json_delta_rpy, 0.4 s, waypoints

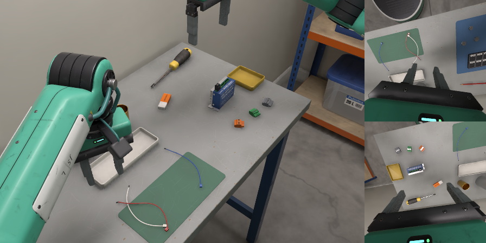R 655 -225 244, 0 0 -100, 0 100 0, 110. L 573 187 163, 0 0 -100, 38 93 0, 43. Camera 207 399 672, 47 -55 -69, -76 -65 0

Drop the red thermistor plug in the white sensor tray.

{"right": {"position": {"x": 0.3, "y": -0.5, "z": 0.0}, "rotation": {"roll": 0.0, "pitch": -0.1, "yaw": 0.0}}, "left": {"position": {"x": -98.8, "y": -44.1, "z": -97.9}, "rotation": {"roll": -0.4, "pitch": 0.2, "yaw": -28.1}, "grip": 0.20}}
